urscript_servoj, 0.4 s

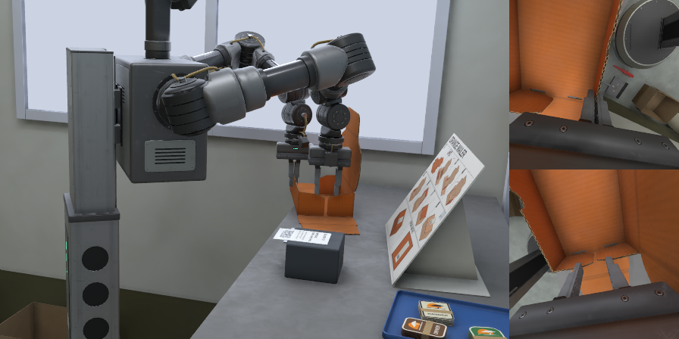R joints 108 4 -114 94 -65 17 110, 508 -41 79, -1 1 -100, 94 -34 -1, 42. L joints 109 23 -121 106 -59 12 63, 502 173 49, -2 -7 -100, -94 33 0, 3. Torso joints 689. Base. Camera -256 -1544 500, 34 92 -22, 94 -34 4
servoj([1.8895, 0.0737, -1.9906, 1.6487, -1.1372, 0.3009, 1.9230]) # right
rq_move(157) # right
servoj([1.8944, 0.3976, -2.1200, 1.8574, -1.0280, 0.2042, 1.0911]) # left
rq_move(249) # left
set_torso([0.689])
set_base([0.000, 0.000, 0.0000])

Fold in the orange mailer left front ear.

servoj([1.8863, 0.1830, -2.0238, 1.7601, -1.1142, 0.2648, 1.9250]) # right
rq_move(152) # right
servoj([1.8728, 0.2961, -2.0762, 1.8432, -1.0355, 0.1990, 1.1622]) # left
rq_move(255) # left
